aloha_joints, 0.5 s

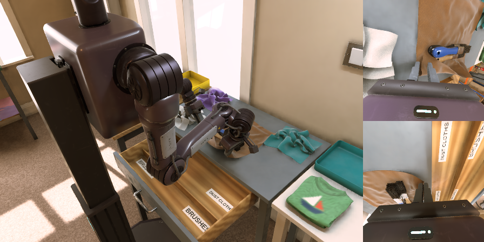R joints -3 -6 -10 99 74 -103 -153, 392 -141 863, 0 33 -94, -100 0 0, 2. L joints 14 11 -4 70 -79 -45 -103, 470 107 826, 5 -53 -84, -3 -85 53, 20. Torso joints 848. Base. Camera -178 -685 1613, 45 67 -59, 78 -61 -10
[0.252, 0.198, -0.063, 1.222, -1.384, -0.784, -1.799, 0.18, -0.050, -0.105, -0.175, 1.730, 1.286, -1.802, -2.674, 0.02, 0.848, 0.000, 0.000, 0.000]

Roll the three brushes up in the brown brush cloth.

[0.251, 0.182, -0.082, 1.226, -1.363, -0.792, -1.795, 0.18, -0.050, -0.105, -0.176, 1.730, 1.286, -1.803, -2.673, 0.04, 0.848, 0.000, 0.000, 0.000]
